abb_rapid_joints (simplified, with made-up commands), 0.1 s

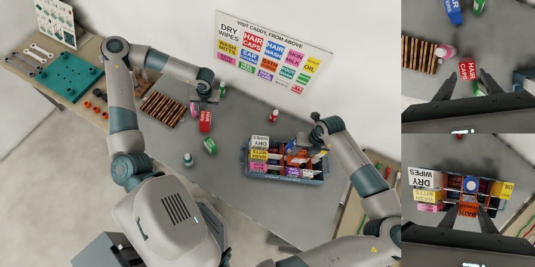R joints 100 28 -98 93 -82 86 25, 638 -126 975, 0 0 -100, 63 -78 0, 54. L joints 120 58 -124 123 -82 75 -81, 495 327 955, 0 0 -100, 64 -77 0, 70. Torso joints 673. Base. Camera 116 -85 1890, 27 33 -90, 73 -68 -3
T_ROB_R: MoveAbsJ [99.9,28.4,-97.8,93.2,-81.5,86.5,25.2], v10, fine, tool0;
T_ROB_R: g_MoveTo 54.2;
T_ROB_L: MoveAbsJ [120.1,58.3,-124.2,123.2,-81.6,75.1,-80.8], v10, fine, tool0;
T_ROB_L: g_MoveTo 69.8;
Set_torso [673.1];
Set_base [0.0,0.0,0.0];

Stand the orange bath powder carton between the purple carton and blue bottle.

T_ROB_R: MoveAbsJ [98.8,28.5,-98.3,93.6,-82.6,85.4,25.4], v50, fine, tool0;
T_ROB_R: g_MoveTo 52.0;
